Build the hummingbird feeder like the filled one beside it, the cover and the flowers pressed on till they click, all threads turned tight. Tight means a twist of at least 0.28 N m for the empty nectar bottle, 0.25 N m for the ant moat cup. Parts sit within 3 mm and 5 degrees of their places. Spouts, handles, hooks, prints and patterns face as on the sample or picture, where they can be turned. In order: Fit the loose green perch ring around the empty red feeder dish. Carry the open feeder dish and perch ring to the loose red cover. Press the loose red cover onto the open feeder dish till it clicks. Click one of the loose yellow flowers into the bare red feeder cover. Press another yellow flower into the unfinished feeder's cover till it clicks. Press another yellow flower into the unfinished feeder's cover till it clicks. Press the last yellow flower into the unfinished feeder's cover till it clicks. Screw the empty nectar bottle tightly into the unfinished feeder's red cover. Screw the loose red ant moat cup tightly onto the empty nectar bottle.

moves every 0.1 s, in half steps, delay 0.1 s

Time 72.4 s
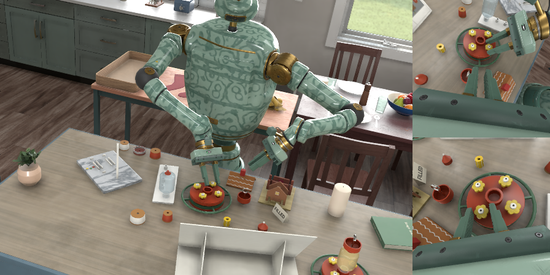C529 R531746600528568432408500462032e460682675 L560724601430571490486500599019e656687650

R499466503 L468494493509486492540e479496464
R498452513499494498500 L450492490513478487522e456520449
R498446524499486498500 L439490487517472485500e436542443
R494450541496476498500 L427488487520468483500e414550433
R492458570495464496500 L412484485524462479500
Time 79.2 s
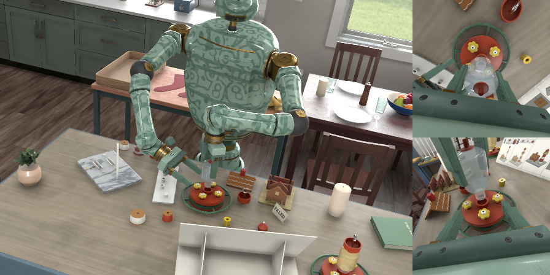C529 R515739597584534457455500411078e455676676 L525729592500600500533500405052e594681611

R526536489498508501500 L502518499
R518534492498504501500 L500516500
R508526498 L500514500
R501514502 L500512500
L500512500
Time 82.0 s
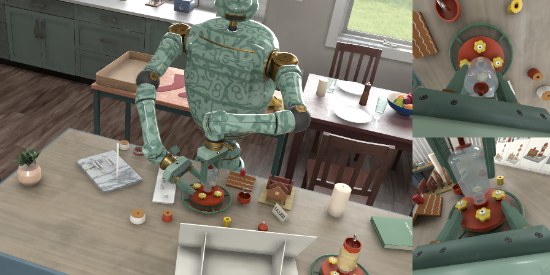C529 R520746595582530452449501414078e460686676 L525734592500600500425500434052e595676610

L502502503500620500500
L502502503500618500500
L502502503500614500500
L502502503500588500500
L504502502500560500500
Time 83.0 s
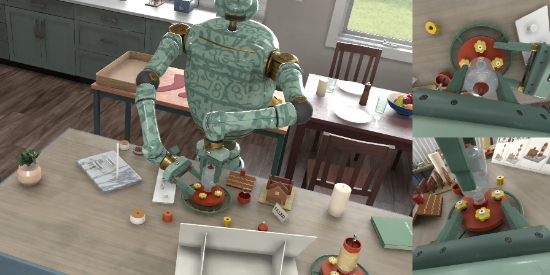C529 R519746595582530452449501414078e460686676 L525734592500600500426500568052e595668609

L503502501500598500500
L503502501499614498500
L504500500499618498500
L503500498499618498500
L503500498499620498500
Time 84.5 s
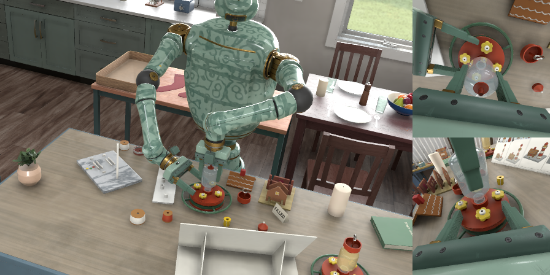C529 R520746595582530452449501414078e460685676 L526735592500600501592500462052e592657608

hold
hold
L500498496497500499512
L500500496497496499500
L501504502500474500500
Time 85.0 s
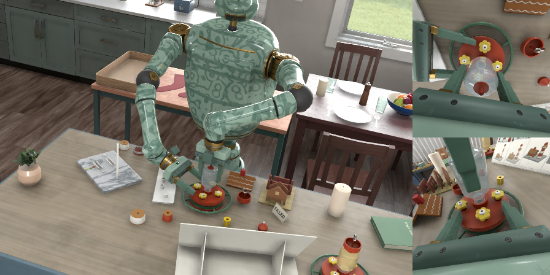C529 R520746595582530452449501414078e460685676 L525734592500600500590500456064e592657608

L500506504500446500500
L502504503500416500500
L500504500501396502500
L501504497501386502500
L501504497501384502500
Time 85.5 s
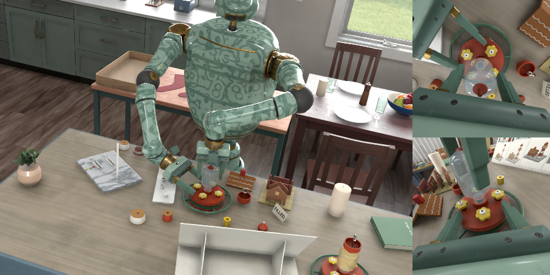C529 R520746595582530452449501414078e460685676 L526734593500600500600500509064e593658608

L498502497501384502500
L499502498501384502500
L500502496500384500500
L501504497500382500500
L499502498501384502500
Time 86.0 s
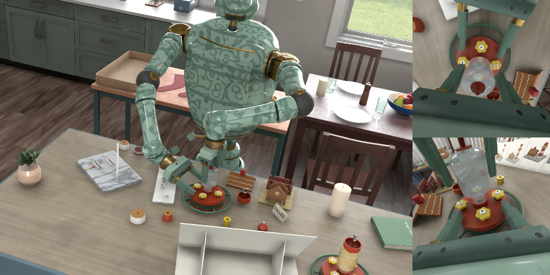C529 R520746595582530452449501414078e460685676 L526734593500600500542500591064e594662608

L499502498501386502500e505526501
L500502496500384500500
L500504496500384500500
L500502496498384501500
L501502497498384501500
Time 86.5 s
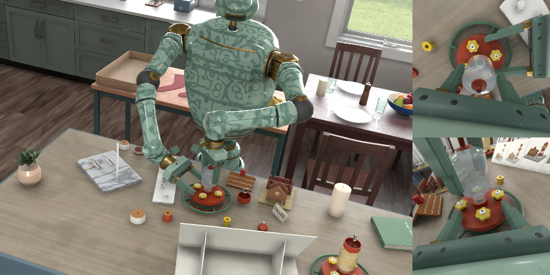C529 R520746595582530452449501414078e460685676 L526734593500600500443500582064e595668609

L499502498501382502500
L498502497501384502500
L500502496501384502500
L499504498500384500500
L499504498500386500500
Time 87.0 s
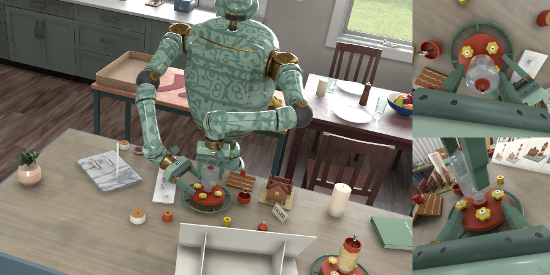C529 R520746595582530452449501414078e460685676 L526734593500600500400500492064e596673609

L499504498500384500500
L501502497501384502500
L501502497501384502500
L500502496500386500500
L498504497500386500500
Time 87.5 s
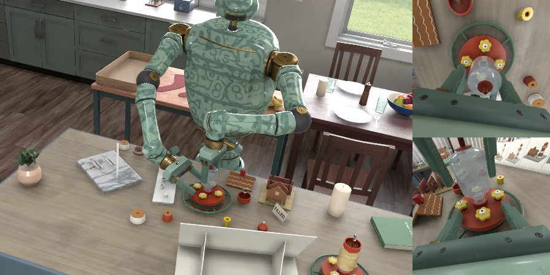C529 R520746595582530452449501414078e460685676 L526734593500600500456500410064e596679610

L499502498500402500500
L499502498501426502485
L501502497501458502500
hold
R499532505 L498502501502498499500
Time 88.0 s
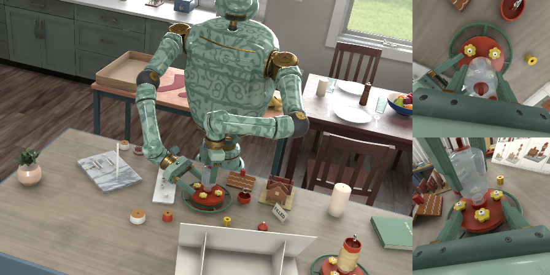C529 R520746595582530452449501414078e460685676 L526734593500600499529500404052e595684612

L498504501502506499500
L498504501502528499495
L498504501502556499500
L498504501502590499500
L498504501501614497500
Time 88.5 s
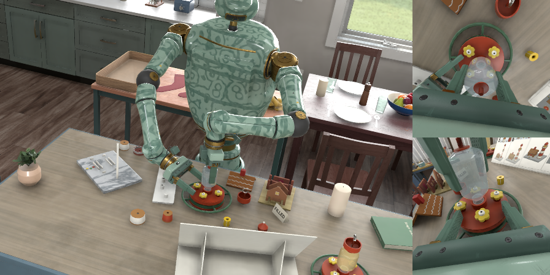C529 R520746595582530452449501414078e460685676 L526734593500600500513500401052e595683611

L498504501501624497500
L498504501501628497500
L498504501501628497500
L500504500499628498500
L500504500499628498500
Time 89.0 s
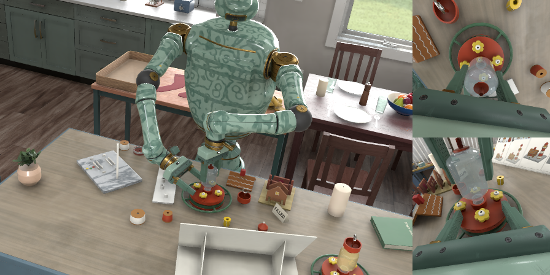C529 R520746595582530452449501414078e460685676 L526734593499600500421500439052e596676610

L500504500499628498500
L501504502499628498500
L501504502499628498500
L501504502499626498500
L500504500497626499500
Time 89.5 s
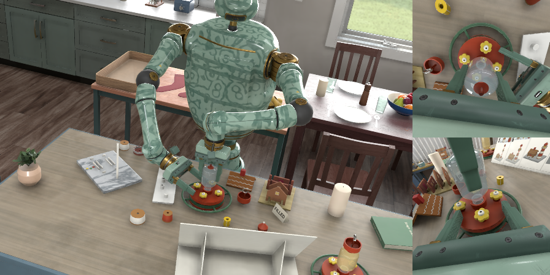C529 R519746595582530452449501414078e460685676 L525735593500600501411499545052e595670609

L502504499497628499500
L502504499497628499500
L502504499497628499500
L502502499498626501500
L503502498498626501500
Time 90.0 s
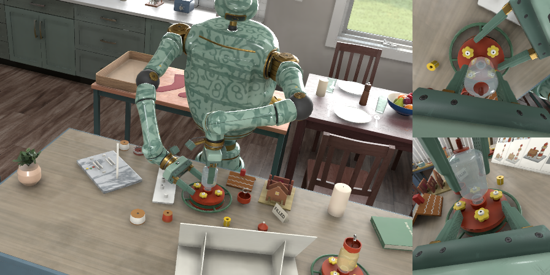C529 R519746595582530452449501414078e460685676 L525735593500600501500499600052e594664608

L502502496498628501500
L502502496498626501500
L502502496498626501500
L501502495500626500500
L500502496500626500500
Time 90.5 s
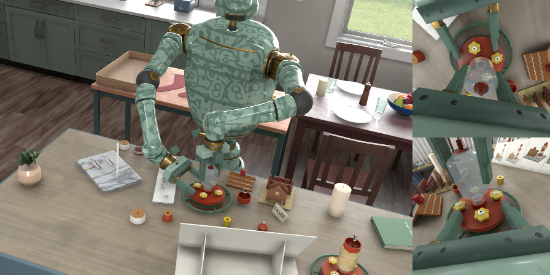C529 R519746595582530452449501414078e460685676 L526735593500600501589499545052e593660608

L500502496500624500500
L500502496500620500500
L500502496500602500500
L500502496500578500500
L500502496500544500500
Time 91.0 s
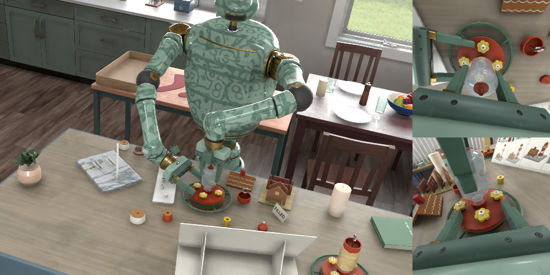C529 R520746595582530452449501414078e460685676 L526735593500600500583500445052e592656608

hold
hold
hold
hold
L498502497500500500512
L498500497500496500500
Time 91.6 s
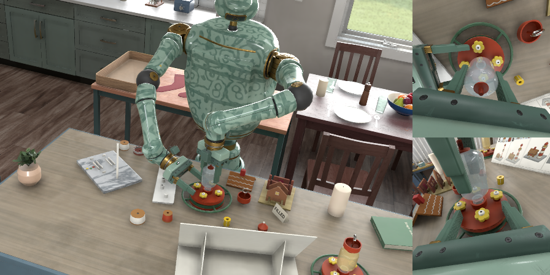C529 R520746595582530452449501414078e460685676 L526735593500600500571500430052e592656608

L500500500500474500500
L503502501500444500500
L503504501501412502500
L502504499501390502500
L499502498501382502500
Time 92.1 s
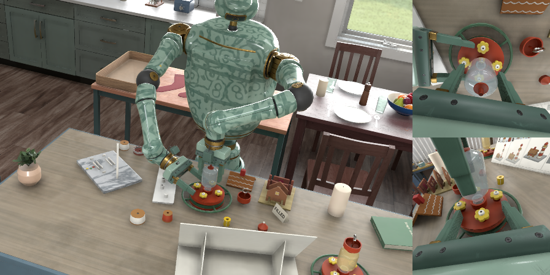C529 R519746595582530452449501414078e460685676 L526735594500600500592500460064e592657608

L498502497500378500500e509522499
L500502496500376500500
L500502496500376500500
L500502496499378503500
L499504498499378503500
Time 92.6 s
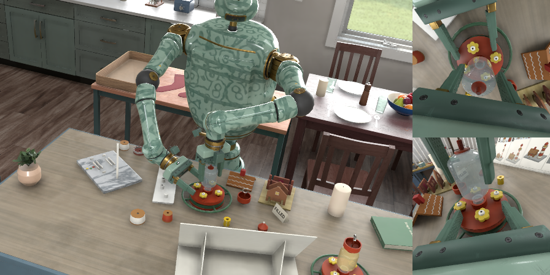C529 R520746595582530452449501414078e460685676 L526735594500600500578500562064e594661608

L499504498501376502500
L501502497500378500500
L500502496500376500500
L501502497500378500500
L500502496501378502500
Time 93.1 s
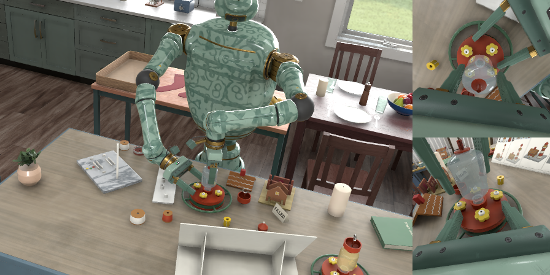C529 R520746595582530452449501414078e460685676 L526735594500600500479500598064e595666608

L498504497499378503500
L498502497500376500500
L499502498500376500500
L499502498500378500500
L501504497501376502500
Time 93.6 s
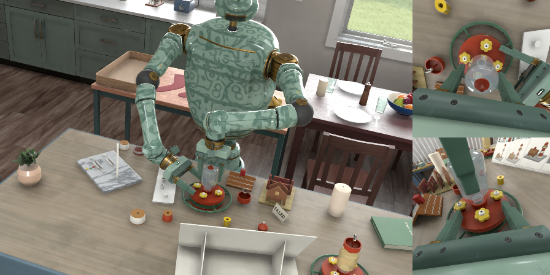C529 R520746595582530452449501414078e460685676 L526735594500600500404500526064e596671609

L501504497501376502500
L500502496500376500500
L498502497500378500500
L499504498500376500500
L499504498501378502500
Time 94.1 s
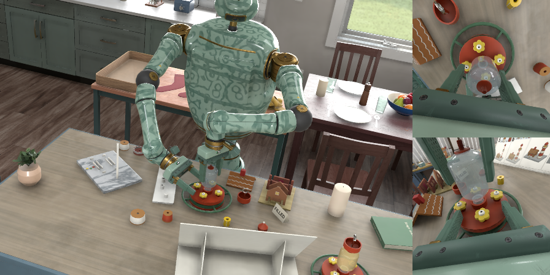C529 R520746595582530452449501414078e460685676 L526735594500600500433500426064e596677610

L498502497501380502500
L500502496500400500500
L501502497500424500485
L499502498500458500500
L499502498
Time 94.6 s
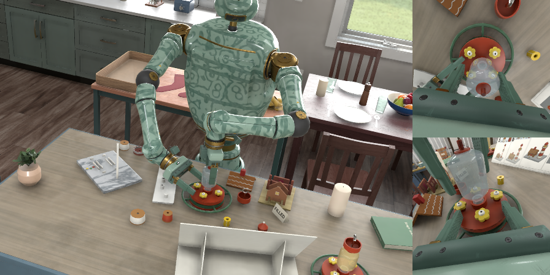C529 R520746595582530452449501414078e460685676 L526735594500600500521500402059e596683611

hold
L497502499502506499500
L497502499502528499495
L498502501502556499500
L497502499502588499500
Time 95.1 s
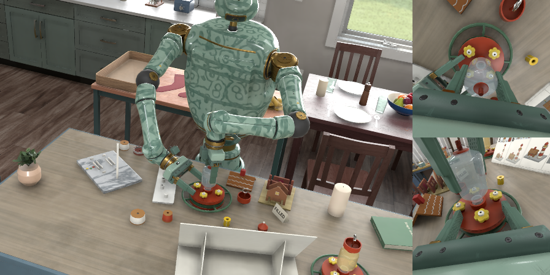C529 R520746595582530452449501414078e460685676 L526735594500600499521500402052e596683611

L498502501502612499500
L498502501501626497500
L498502501501622497500
L499502503501596497500
L499502503499564498500
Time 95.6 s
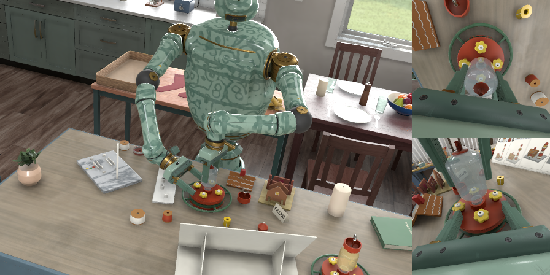C529 R520746595582530452449501414078e460685676 L526735593499600500435500424052e596677610

L499502503499548498500
L499502503499544498500
L499502503499544498500
L499502503499550498500
L499502503499578498500
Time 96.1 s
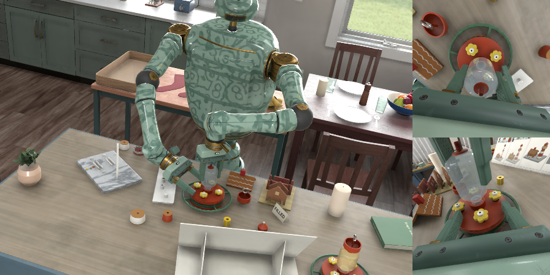C529 R520746595582530452449501414078e460685676 L526735593499600500408499461052e596675609

L499502503499602498500
L501502502499590498500
L502502503499564498500
L502502503499548498500
L501502502499544498500
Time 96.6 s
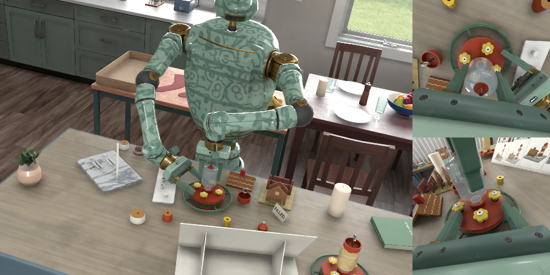C529 R519746595582530452449501414078e460685676 L526735593499600501403499526052e596671609

L501502502499544498500
L503502501497550499500
L503502501497576499500
L503502501499606498500
L503502501499624498500
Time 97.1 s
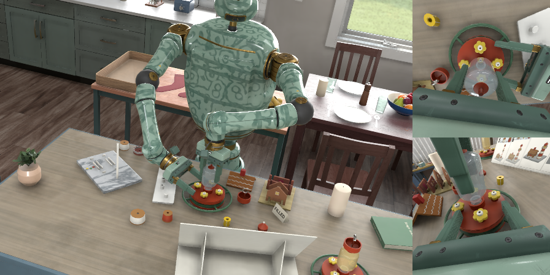C529 R519746595582530452449501414078e460685676 L526735594499600501425499566052e595669609

L504502500497626499500
L503502498497626499500
L503502498497620499500
L502502496497594499500
L504502495497566499500
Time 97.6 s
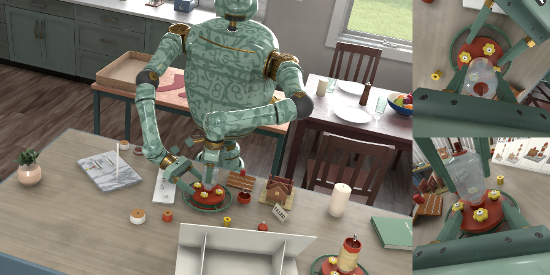C529 R519746595582530452449501414078e460685676 L526735594500600501522499598052e594664608

L504502495497548499500
L503502494497544499500
L503502494498542501500
L503502494498548501500
L503502494497576499500
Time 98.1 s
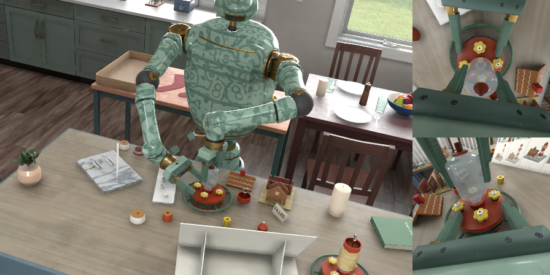C529 R519746595582530452449501414078e460685676 L526735594500600501564499577052e594662608

L503502494498608501500
L502502492498622501500
L500502496500500500500
hold
L501502497
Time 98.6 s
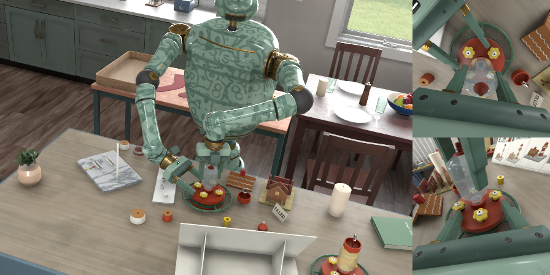C529 R520746595582530452449501414078e460685676 L526735594501600501596499529052e593659608

hold
hold
hold
L501502497500510500500
L501502497498520501500
L501502497498526501500
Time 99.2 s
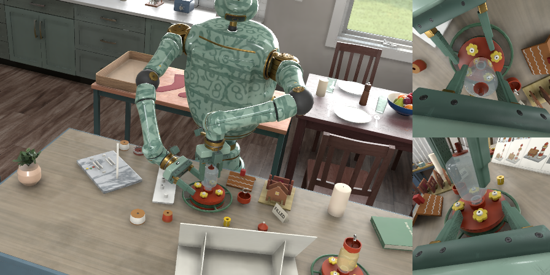C529 R520746595582530452449501414078e460685676 L526735594500600501591499541052e593660608

L500502496500528500500
L500502496500530500500
L500502496498530501500
L500502496498528501500
L500502496500526500500
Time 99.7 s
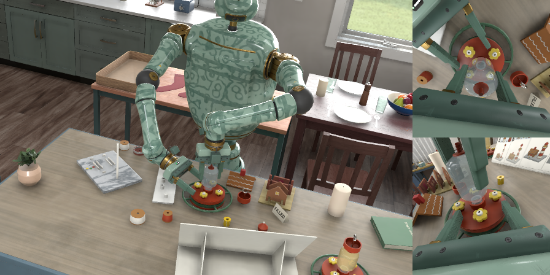C529 R520746595582530452449501414078e460685676 L526735594500600501598499520052e593659608

L500502496500518500500
L501502497
hold
hold
L501502497500504500520
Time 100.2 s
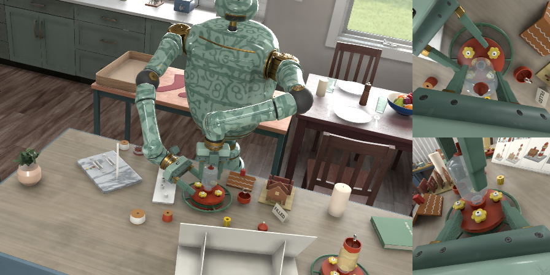C529 R520746595582530452449501414078e460685676 L526735594500600501600499509052e593659608

hold
hold
hold
R498528504 L499492498
R498518504 L499474498
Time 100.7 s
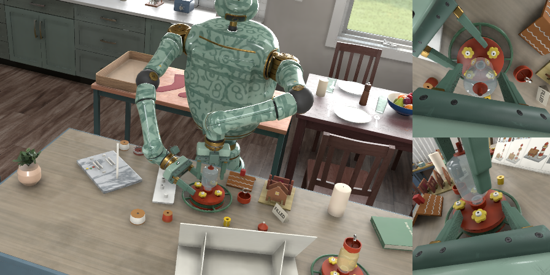C529 R520746595582530452449501414078e460685676 L526735594500600500600500508072e593659608

R499510503 L501450497
R501502502e491490501 L501424497500498500500
R499490503e486488504 L515416498500476500500
R500474504498500501500e480482505 L543430498500440500500
R503456505495500496500 L565456496501408502500
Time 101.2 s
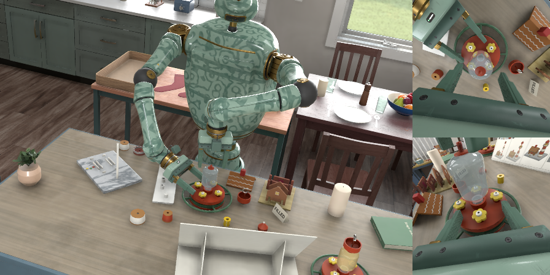C529 R520746596581533453450500414078e458683677 L527721594500600500599500514072e596651609

R511448503493500492500 L577482496501392502500
R520452495492500491500 L576502495500388500497
R534472487494500490500 L571516495500388500500
R540488481495500491500 L562530496500386500500
R537496480496500493500 L549546497500386500500
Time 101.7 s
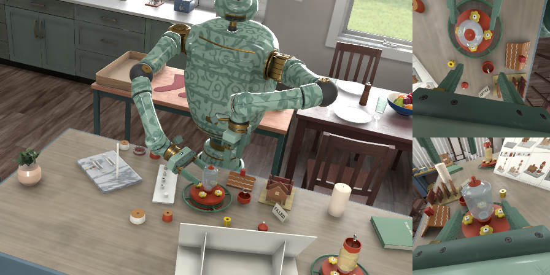C529 R523735595583526451449499414078e455680677 L545716593499600500549500587069e614651612

R525498487 L538562498500384500500
R510500494499500498500 L531570498500386500500
R502500499497500499470 L528566500500396500500
L525558499498412501500
R499500503500500500500 L519546500498430501500
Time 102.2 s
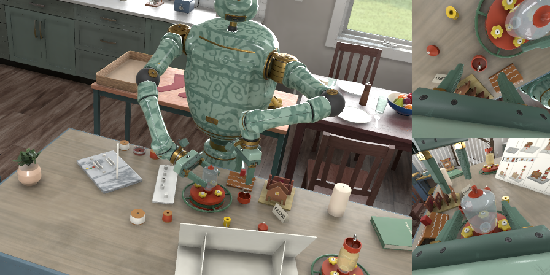C529 R529734592584522450449499414066e460683675 L555731592500600500453500588069e622662614

L513530499500450500500
L507516500500472500500
R501500502500500500494 L503508501500488500500
hold
hold
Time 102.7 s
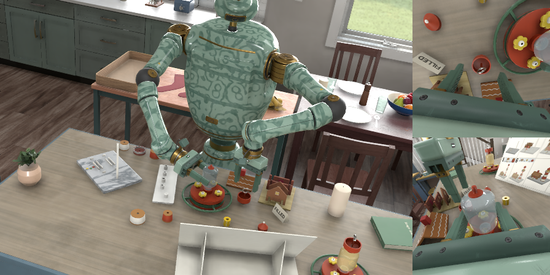C529 R529734592584522450449499414053e460683675 L558739592500600500422500563069e624666615

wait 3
R501502502
hold
hold
L502516503500500500490
L504534507
L504554507
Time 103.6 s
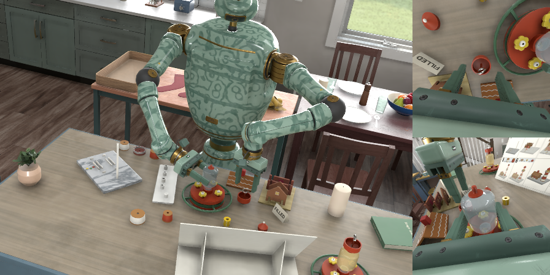C529 R529734592584521450449499414053e460683675 L558741592500600500422500563059e624667615

L503562505
L502554503
L501538502
L500520500
hold
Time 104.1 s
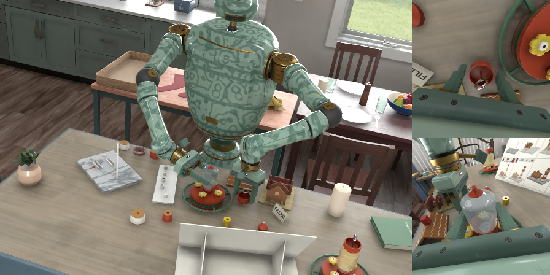C529 R529734592584521450449499414053e460683675 L559754593500600500422500563059e623673615

hold
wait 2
L499500503500500500484
hold
hold
L500500500500500500493
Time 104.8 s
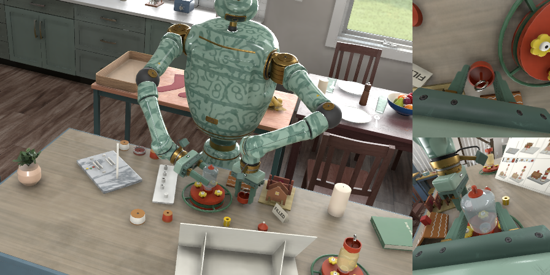C529 R529734592584521450449499414053e460683675 L559754593500600500422500563048e622673615

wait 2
L501482502
L500462500498494501500
L493442500498468501500e503472498
L484430500500440500500
L477414500502414499500
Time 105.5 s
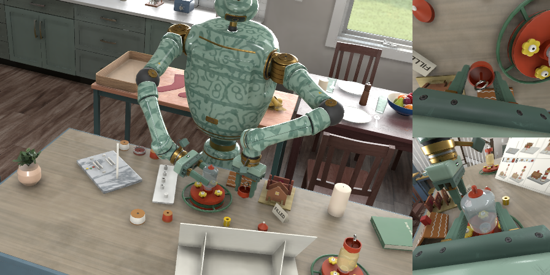C529 R529734592584522450449499414053e460683675 L558745593499600499414500551048e624670616

L475406501501398502500
L470404501501392502500
L468408500500392500500
L459418501500390500500
L453434500500390500500
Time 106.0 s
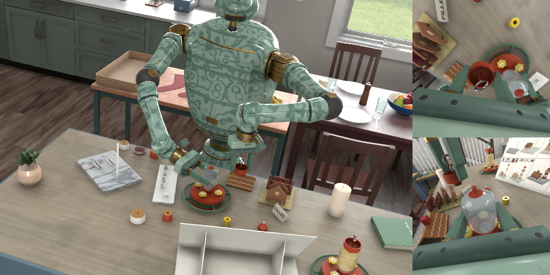C529 R529734592584521450449499414053e460683675 L550722593500600499407500463048e620664614

L443452499501390502500
L434466499501390502500
L426482500500390500500
L421496500500394500500
L424508501498408501500
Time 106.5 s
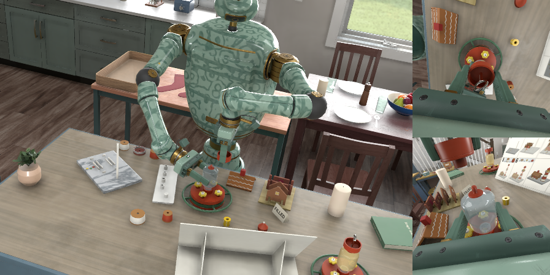C529 R529734592584521450449499414053e460683675 L534712592501600500480500402048e605663609

L436512501498424501500
L452512501499444503500
L468508500499464503500
L484504500500482500500
L496500500500494500500
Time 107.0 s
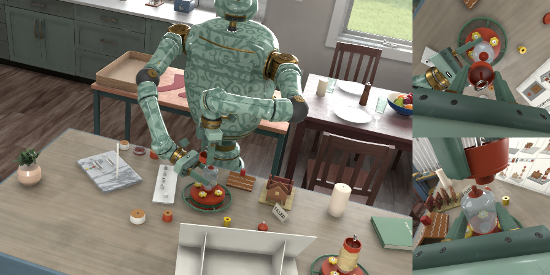C529 R529734592584522450449499414053e460683675 L520715592500600500533500406048e591668608

hold
hold
hold
hold
L514502504
L527504507
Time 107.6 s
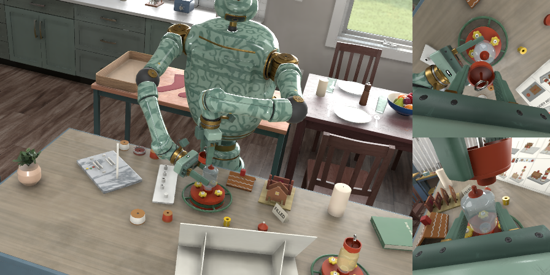C529 R529734592584521450449499414053e460683675 L520715592500600500534500406048e590668608

L533506508
L527506507
L515510505
L505514501
L500516500
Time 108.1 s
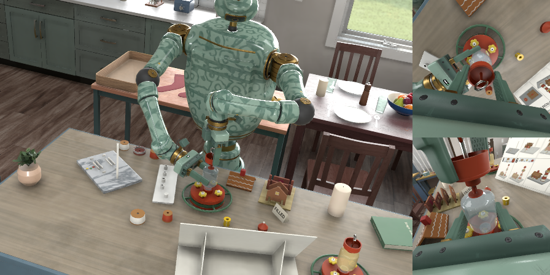C529 R529734592584521450449499414053e460683675 L526717594500600500534500406048e596669609

L500514500
hold
L502504499
hold
hold
L502504499497526499505
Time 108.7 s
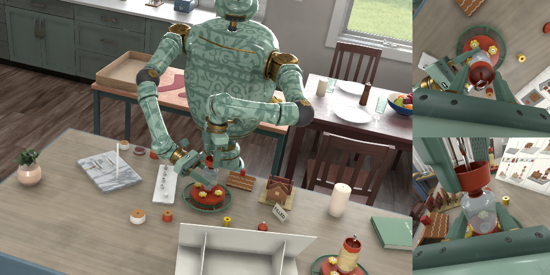C529 R529734592584521450449499414053e460683675 L526719594500600501534501406048e596671609

L502504499497556499500
L502504499497586499500
L501504497497608499500
L501504497497618499500
L502504499497620499500
